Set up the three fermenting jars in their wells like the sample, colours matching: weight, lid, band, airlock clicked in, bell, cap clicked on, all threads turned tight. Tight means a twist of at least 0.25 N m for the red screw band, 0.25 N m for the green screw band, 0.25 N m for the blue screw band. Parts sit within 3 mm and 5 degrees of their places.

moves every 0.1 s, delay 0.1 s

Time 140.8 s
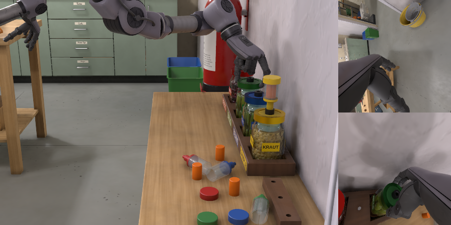C519 R561592591501600501573500432064t506509624i524587626m505590625r488542557l473539552e473539563 L361581685432573503455461420096t515512623i526395624m505394625r484394622l460398603e326558612

R497499498499505501500t519538493m500477495l500501499
Rt520535494i498481498m500478496
R498499499500503501500t520531495i498484499m499483497
R497499498500498501500t520526497i498486499m499485498
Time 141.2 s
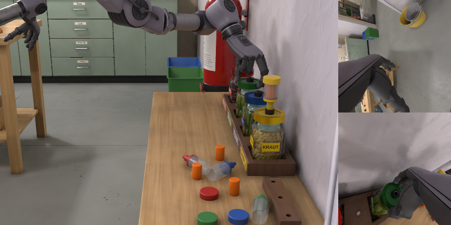C519 R560592590501600500566499425064t506509624i524587626m505589625r488543556l472540551e474536565 L360581685432574503455461420096t515512623i526395624m505394625r484394622l460398603e326558612

R496499497500491501500t518523497i498488499m499487498
R497499498500482501500t514520498i498488500m499488498
R499499499500479500500t509518499i498489500m499489499
R500499500500486500500t503516499i498488500m499490499
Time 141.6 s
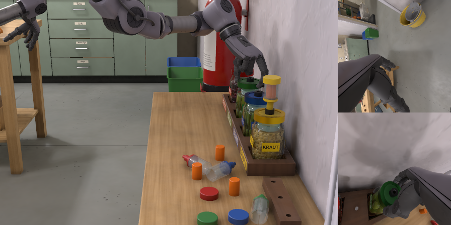C519 R559592589500600500574500433065t517508625i524589625m505588625r488543556l472540551e470542560 L360581685432573503455461420096t515512623i526395624m505394625r484394622l460398603e326558612

Rt497515499i498487500m499492499
Rt495515499m499493499
Ri498488500m499493499
Rt497515499m499493499
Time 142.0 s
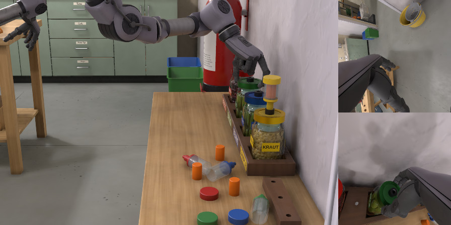C519 R559592589500600500585500447066t521507625i524589625m505586625r488543556l472540551e469544558 L360581685432573503455461420096t515512623i526395624m505394625r484394622l460398603e326558612

Rt498514499i499489500
hold
Ri499490500
Rt499514499
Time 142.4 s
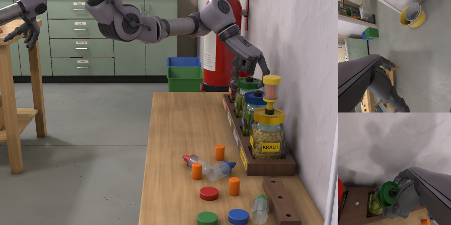C519 R559592589500600500585500447066t518507625i524589625m505587625r488543556l472540551e469544558 L360581685432573503455461420096t515512623i526395624m505394625r484394622l460398603e326558612

Rm500493499
Rt498514499
hold
hold
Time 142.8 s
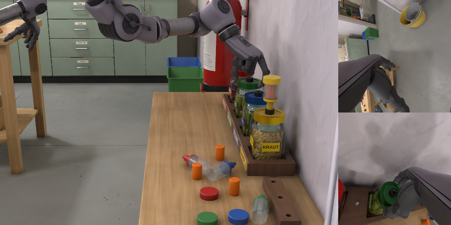C519 R559592589500600500585500447066t518507624i524589625m505587625r488543556l472540551e469544558 L360581685432573503455461420096t515512623i526395624m505394625r484394622l460398603e326558612

hold
R500499500
hold
hold
